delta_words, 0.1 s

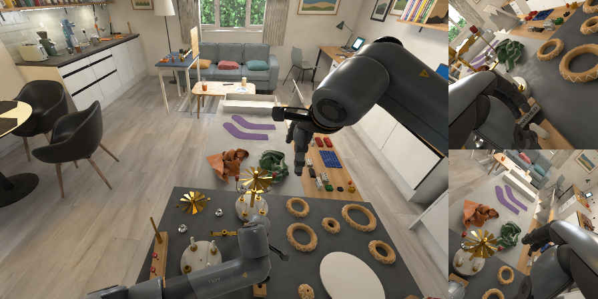R 175 307 378, 0 100 0, 17 0 98, 96, tips 17 -13 122, 29 106 123, 6 107 125, -18 107 121. L 129 691 375, 2 100 8, -34 8 -94, 29, tips 17 -24 124, 26 -69 125, 6 -70 125, -13 -40 67. Base. Camera 792, 0 62 79, 100 0 0

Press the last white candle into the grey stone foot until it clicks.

R right 0 L down 22 tipaway 0 close 1t500500500i500500500m500500500r500500500
